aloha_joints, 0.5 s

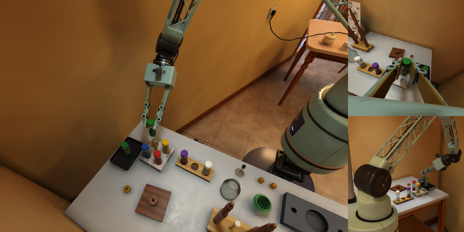R joints -11 51 105 72 58 29, 717 418 206, -19 79 -59, 97 23 0, 29. Torso joints 153. Camera 416 755 771, 32 -56 -76, -88 -47 -2
[-0.199, 0.888, 1.833, 1.254, 1.016, 0.498, 0.16, 0.153]

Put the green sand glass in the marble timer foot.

[-0.200, 0.944, 1.820, 1.277, 1.004, 0.451, 0.00, 0.153]
